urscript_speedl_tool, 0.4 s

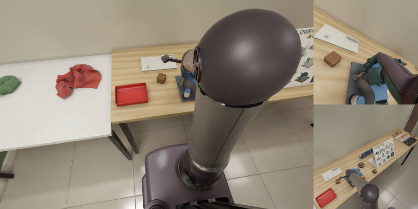R 139 543 512, 2 100 6, 22 -6 97, 4, tips 14 37 124, 23 53 122, 7 60 126, -10 43 56, -22 42 51. Base. Camera 646, 0 85 52, 100 0 0

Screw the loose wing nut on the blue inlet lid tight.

speedl(in_tool([0.001, 0.005, -0.001, -0.02, -0.06, 0.89]), a=5)
rq_move(255)
set_thumb([0.000, 0.000, 0.000])
set_index([0.000, 0.000, 0.002])
set_middle([0.000, 0.000, 0.000])
set_ring([0.000, 0.000, 0.000])
set_little([0.000, 0.000, 0.000])
set_base([0.000, 0.000, 0.000])
